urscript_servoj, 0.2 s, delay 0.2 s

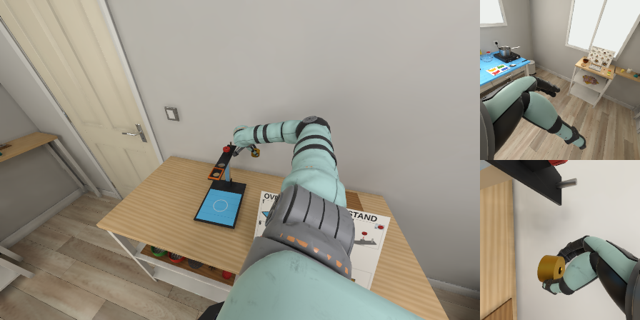R joints 14 94 -38 83 67 -81 76, 315 -728 246, -44 -37 -82, 65 -76 -1, 38, tips 13 13 104, 18 64 105, 3 63 105. L joints 10 144 11 121 -97 56 -58, 433 300 602, 64 -40 -65, -43 -89 12, 81, tips 13 10 103, 18 -89 104, 3 -89 105. Torso joints 427. Base. Head -60 37. Camera 37 -78 724, 40 -69 -60, -87 -50 0
servoj([0.2522, 1.6349, -0.6547, 1.4524, 1.1766, -1.4129, 1.3221]) # right
rq_move(133) # right
set_thumb([0.013, 0.013, 0.104]) # right
set_index([0.018, 0.064, 0.105]) # right
set_middle([0.003, 0.063, 0.105]) # right
servoj([0.1733, 2.5083, 0.1897, 2.1072, -1.7013, 0.9813, -1.0120]) # left
rq_move(0) # left
set_thumb([0.013, 0.010, 0.103]) # left
set_index([0.018, -0.089, 0.104]) # left
set_middle([0.003, -0.089, 0.105]) # left
set_torso([0.427])
set_base([0.000, 0.000, 0.0000])
set_head([-1.0487, 0.6457])

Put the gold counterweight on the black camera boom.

servoj([0.5324, 1.4668, -0.6170, 1.2708, 1.1068, -1.4322, 0.9638]) # right
rq_move(180) # right
set_thumb([0.014, 0.032, 0.101]) # right
set_index([0.017, 0.051, 0.102]) # right
set_middle([0.004, 0.057, 0.103]) # right
servoj([0.1746, 2.5064, 0.1878, 2.1077, -1.7020, 0.9810, -1.0128]) # left
set_base([0.000, 0.000, 0.0003])
